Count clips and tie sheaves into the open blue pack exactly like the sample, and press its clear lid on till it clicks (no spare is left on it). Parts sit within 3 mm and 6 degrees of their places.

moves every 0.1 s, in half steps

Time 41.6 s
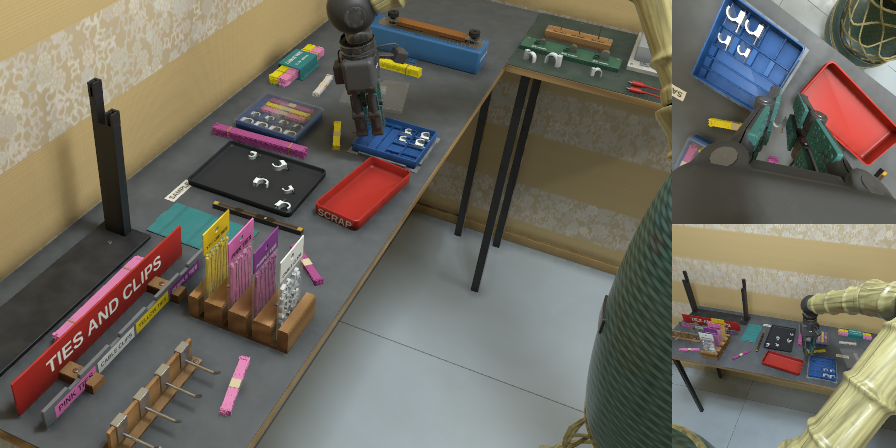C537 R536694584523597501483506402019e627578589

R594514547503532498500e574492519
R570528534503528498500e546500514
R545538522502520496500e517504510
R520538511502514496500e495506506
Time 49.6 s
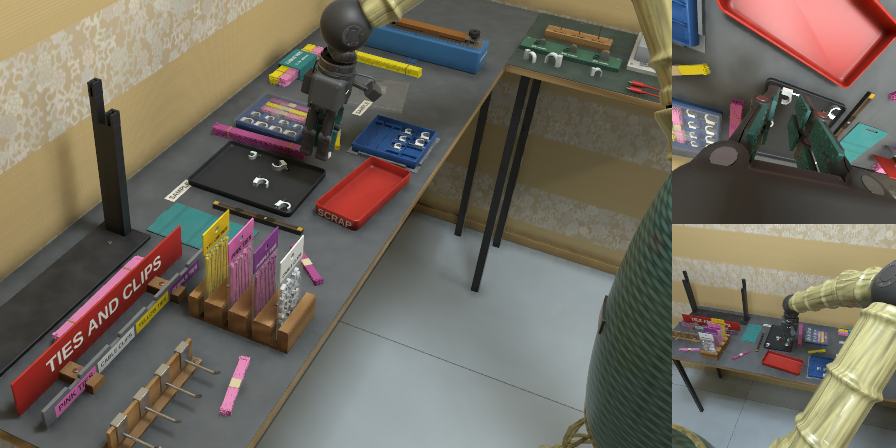C537 R511694563487599501461496408024e619572577

R557500543504566492500
R557500543504566492500
R557498543505566494500
R559500542507566495500e508464438
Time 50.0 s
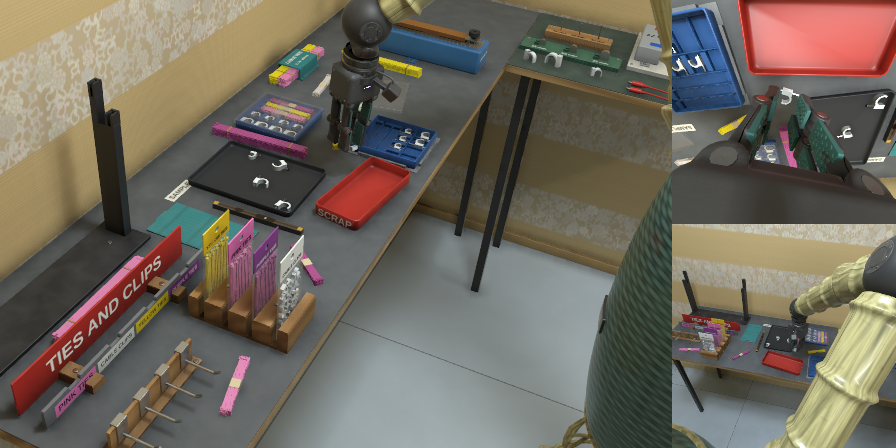C537 R524694572494599508421500438024e623563566

R557500540508566497500e505468438
R557500543509566499500e500470434
R557502543510564498500e491472431
R556506542512564499500e484478431
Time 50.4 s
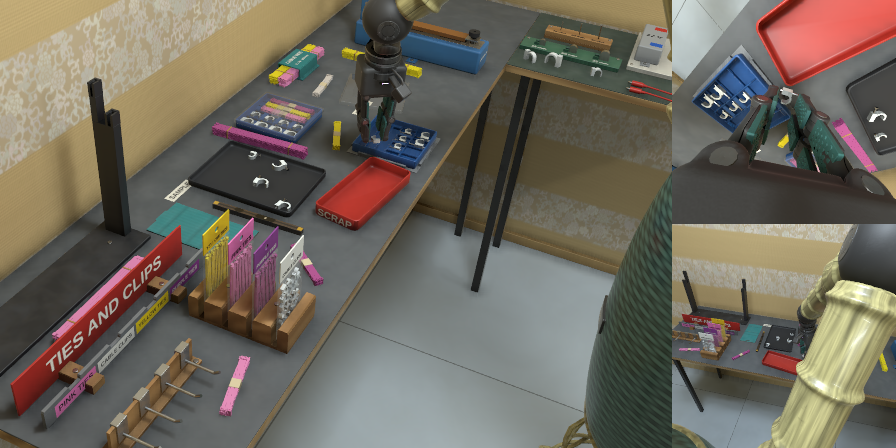C537 R536694582501599515401503484024e623556552

R551518538511562502500
R545528532511558502500
R529534521511550502500
R514534510511538502500
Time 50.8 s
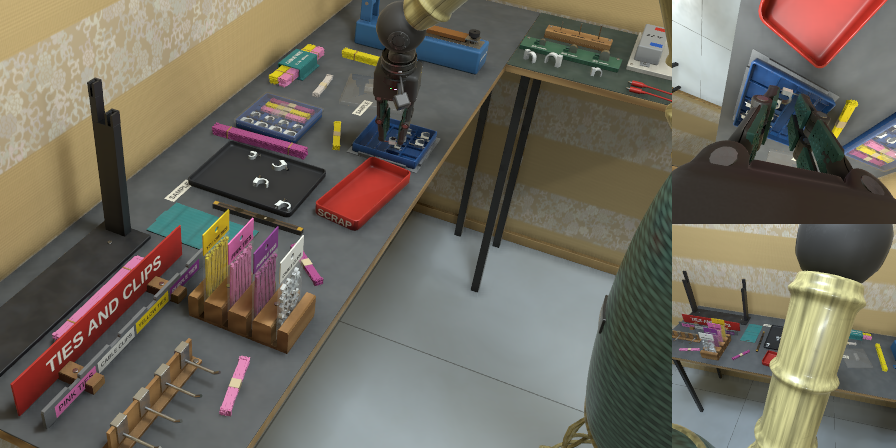C537 R546700589507598521404501527024e615555539

R505524504508526501500
R503516500504516502500
hold
hold
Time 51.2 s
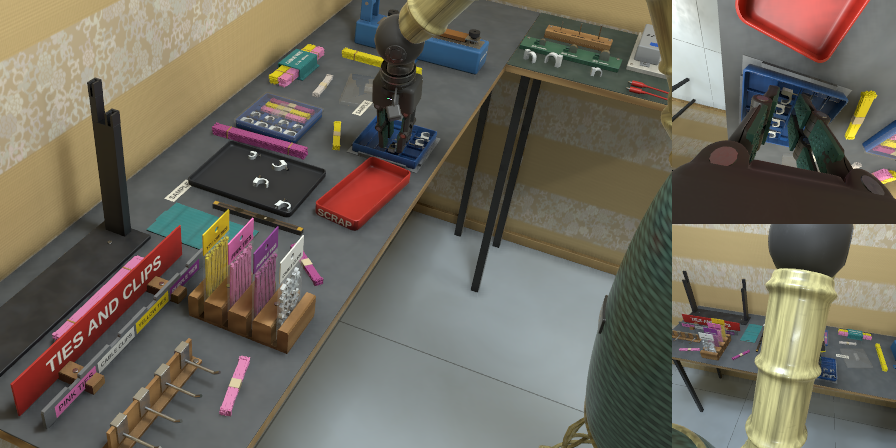C537 R547704589509597524408499540024e609557533

R499500498
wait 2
R500500500
R500502500
R500508500500500497500e491506504
R502512499e488508504
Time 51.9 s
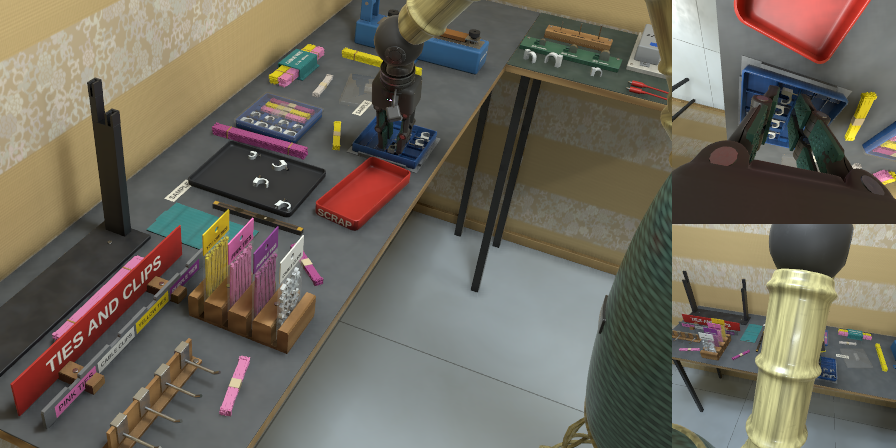C537 R547705589510597524408499540024e608557534

R500512500500500497500e488506501
R500508500e490504500
R499504498e496502501
R499502498500500500510
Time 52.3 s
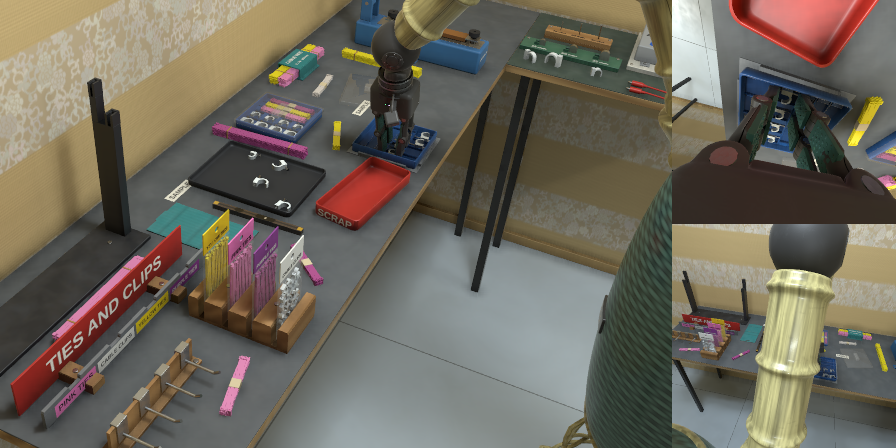C537 R547707589511597524408500540024e606558534

R502500499500500500506
hold
R500502500
hold
hold
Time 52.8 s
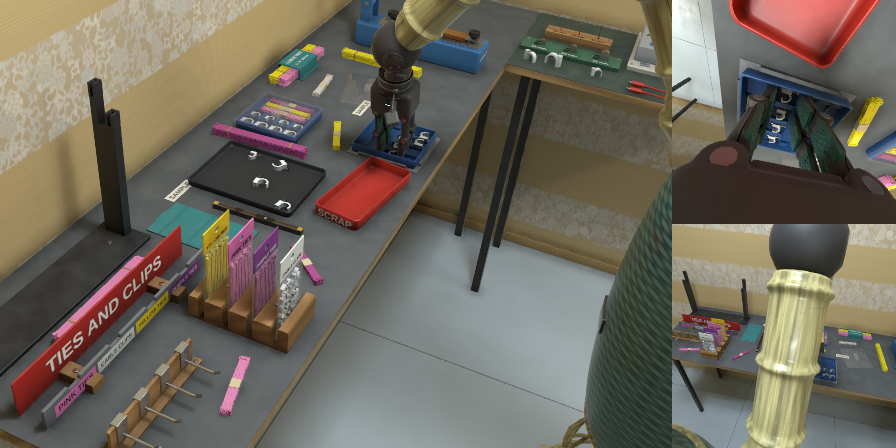C537 R547707589511597524408500540030e606558534

R500482500
R495460496497498500504
R477444484488498504500
R453444472476498507500e560492568
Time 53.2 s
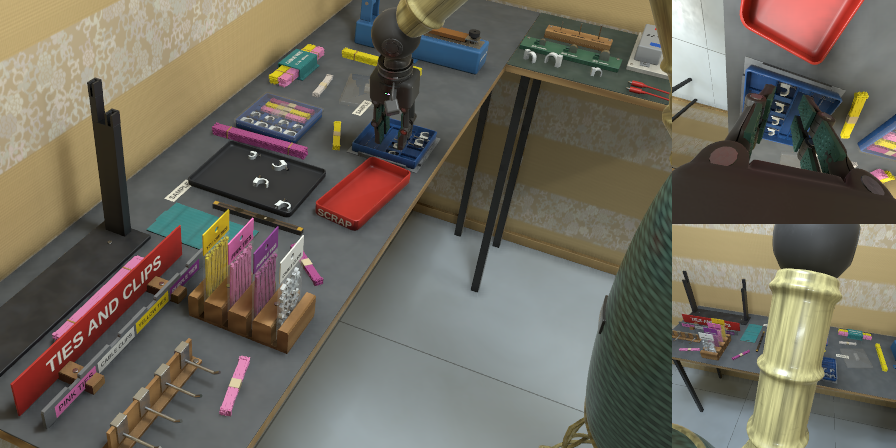C537 R545699587509597520408501539034e612556536

R429460462470496509500e543508590
R412482451466496511500e514526593
R399494443466496511500e491540592
R398500442465496512500
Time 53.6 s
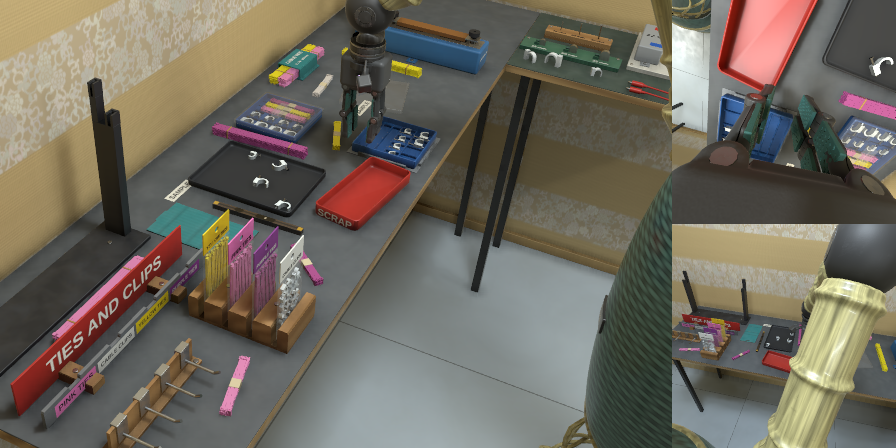C537 R527694578502600497407502536034e616560554

R401500442465496512500
R402500444465496512500
R401500442465496512500
R401502442464496515500
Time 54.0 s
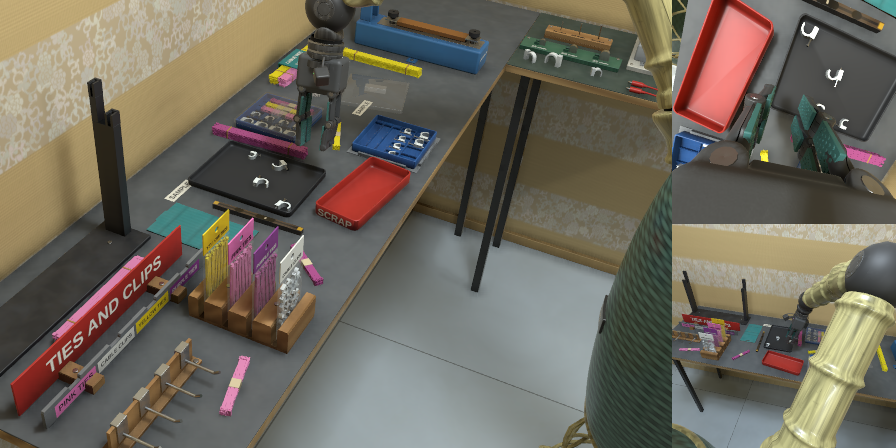C537 R505693566494596472405503532034e609572570

R406504446466498514500e462574568
R413508449468498513500
R430520459472498512500
R449530469478498510500
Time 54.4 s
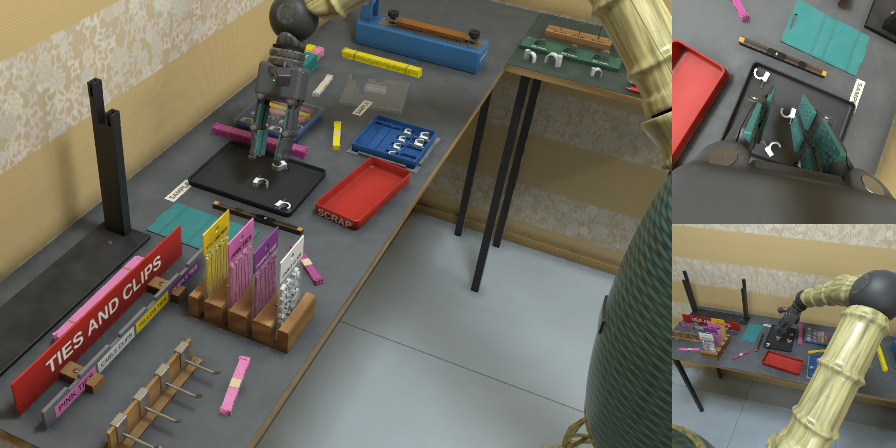C537 R487696556487586452404502529034e600587581

R474530484486500508500
R490524492491500504500
R498512497495500503500
hold
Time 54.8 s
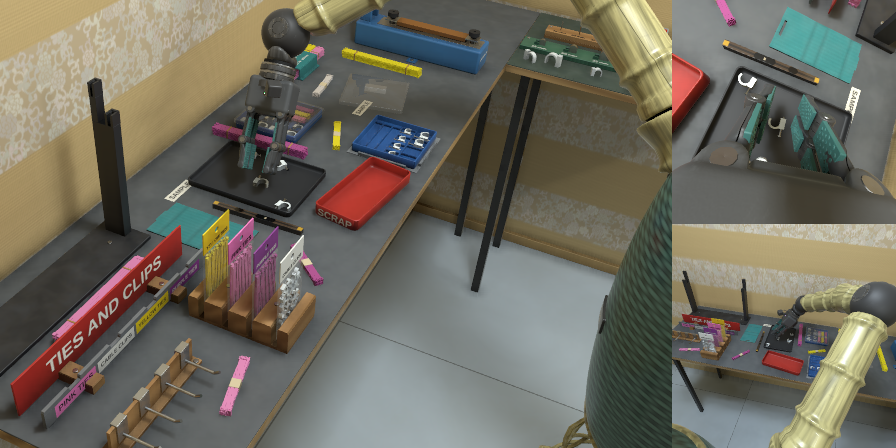C537 R483701554484582445404501529034e597594586

R502500499
hold
hold
hold
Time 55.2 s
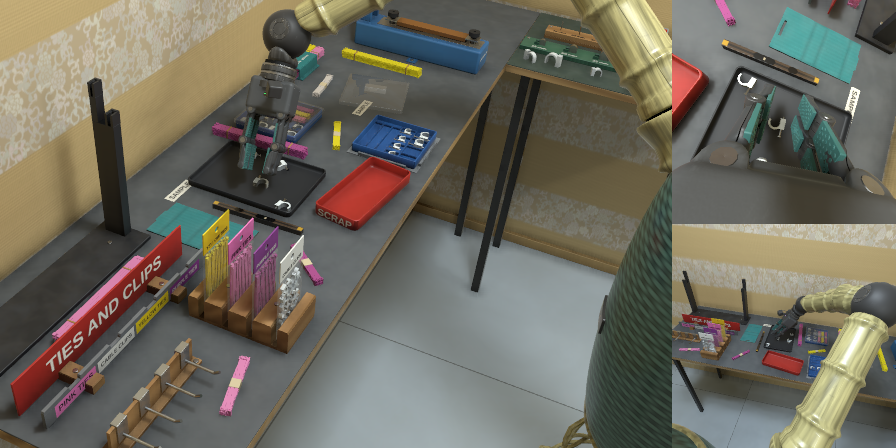C537 R483701554484582445404500529034e598594587

R502510499500502500500
R503520500500504500500
R503524500
R500520500
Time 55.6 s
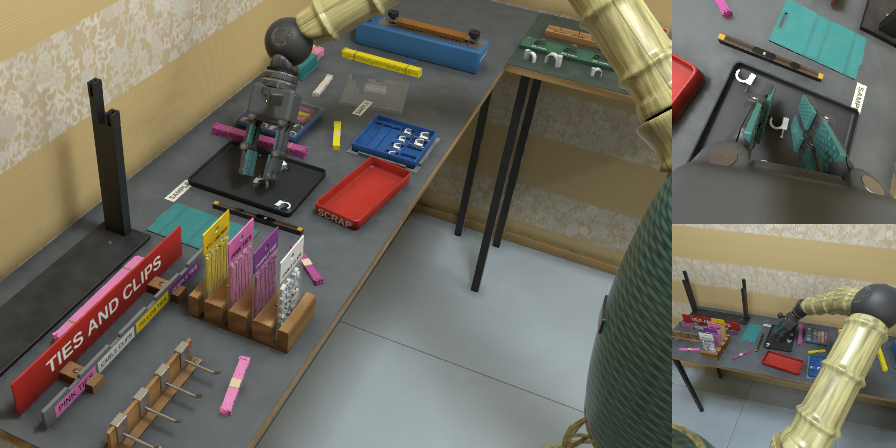C537 R484705554483582445405500530034e597595587

R500514500
R500508500
hold
hold
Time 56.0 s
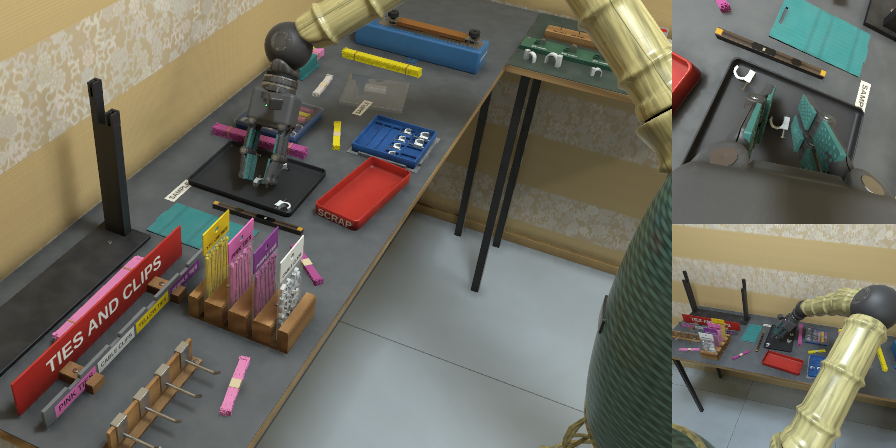C537 R484706554483582445405500531034e596596588

R502500499500500500486
hold
R500498500
hold
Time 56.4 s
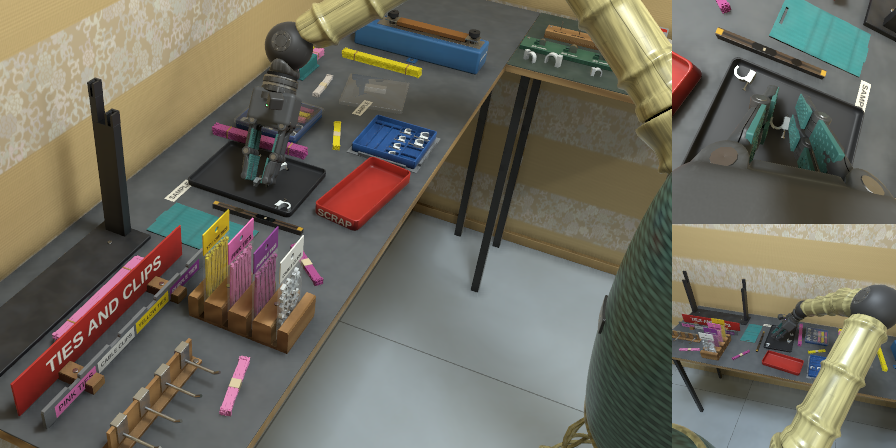C537 R484706554483582445405500531026e597596588

hold
R499500498500500500493
R499500498500500500504
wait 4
R502478499
R508456501501494502500e519482499
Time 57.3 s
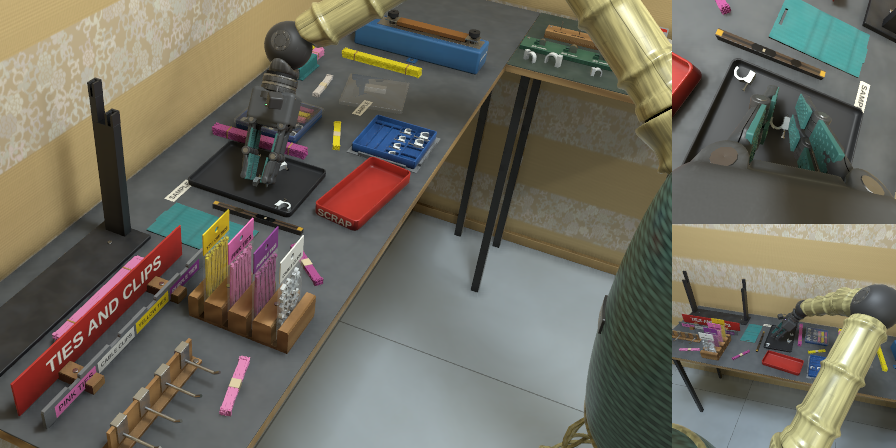C537 R484705554483582445405500531026e597595587

R531442513506476505500e533478506
R559444525509458506500e545478515
R587462537509446506500e555486530
R604482544507440507500e562498540
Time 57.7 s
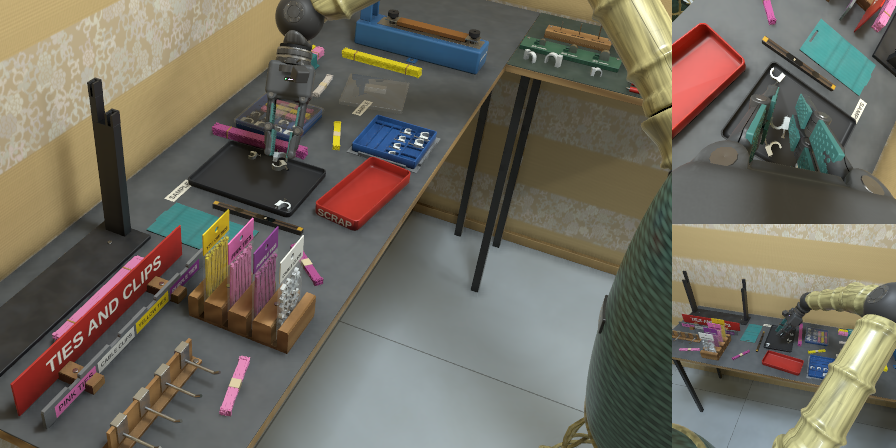C537 R496694559493584447400494504026e607591591

R609496548505438507500e563506544
R612500549503438505500e564512546
R615498549501438504500
R614500547495438503500
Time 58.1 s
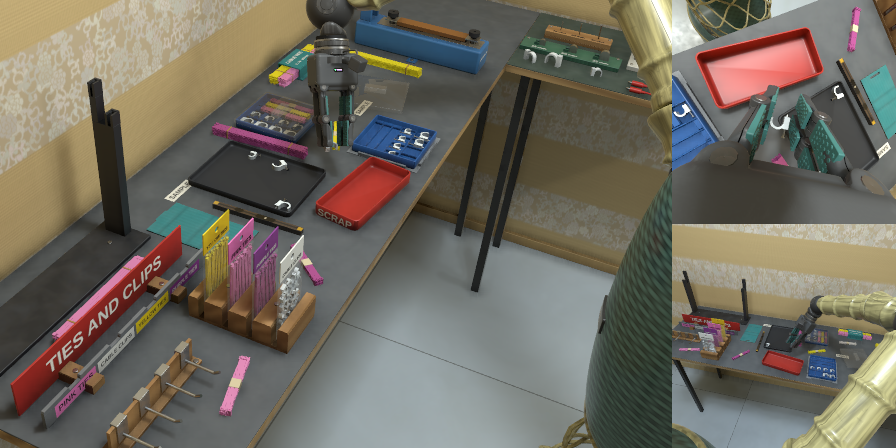C537 R520694569512586450409489460026e622593601

R612498549492438503500
R612502549490438502500e564530546
R608502547487440502500e561536545
R599508543486446500500e555538540
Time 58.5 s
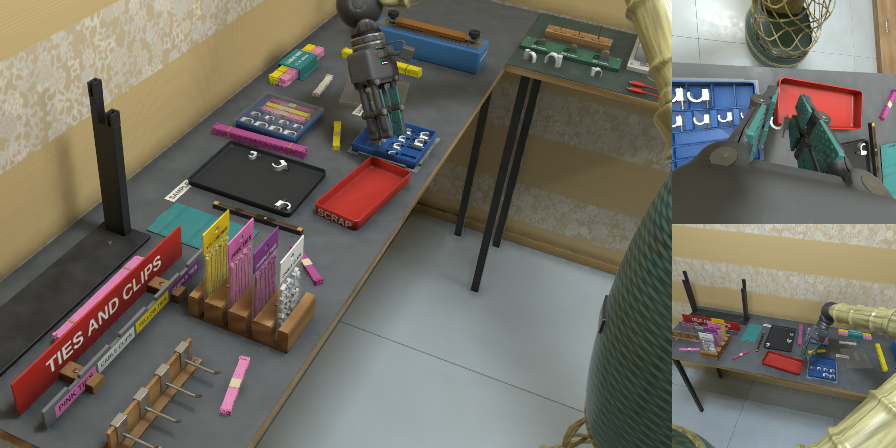C537 R544694579531583453436482425026e637599611

R577522534487454499500e535536532
R556532524489462498500
R531532513492474499500
R511526502494486499500
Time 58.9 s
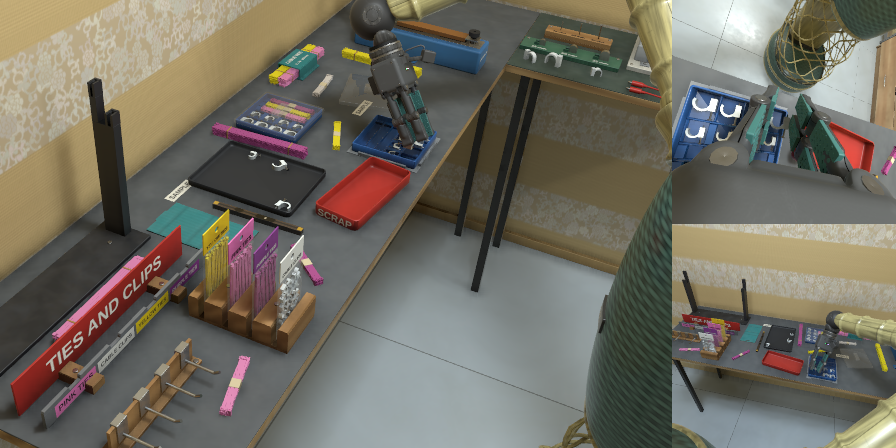C537 R557699585543579456458475413026e642606616

R503514498497492500500
hold
hold
hold
